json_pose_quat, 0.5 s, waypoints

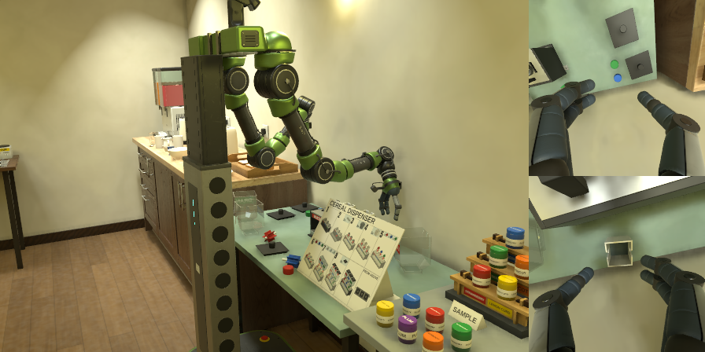R 590 -211 889, 1 0 -100, 15 99 0, 66, tips 0 -42 146, 12 41 146, -12 41 147. L 506 367 1090, 0 0 -100, 32 95 1, 59, tips 0 38 145, 12 -38 146, -12 -38 147. Base. Camera -647 -1747 1494, 39 89 -22, 91 -41 -4
{"right": {"position": [0.590, -0.211, 0.889], "rotation": [0.006, 0.074, 0.997, -0.001], "gripper": 0.066, "thumb": [0.000, -0.042, 0.146], "index": [0.012, 0.041, 0.146], "middle": [-0.012, 0.041, 0.147]}, "left": {"position": [0.506, 0.367, 1.090], "rotation": [0.000, 0.163, 0.987, 0.003], "gripper": 0.059, "thumb": [0.000, 0.038, 0.145], "index": [0.012, -0.038, 0.146], "middle": [-0.012, -0.038, 0.147]}, "base": [0.000, 0.000, 0.000]}

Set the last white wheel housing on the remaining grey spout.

{"right": {"position": [0.596, -0.206, 0.817], "rotation": [0.002, 0.080, 0.997, -0.002], "gripper": 0.065, "index": [0.012, 0.041, 0.147]}, "left": {"position": [0.505, 0.367, 1.090], "gripper": 0.060, "thumb": [0.000, 0.039, 0.145], "middle": [-0.012, -0.038, 0.146]}}
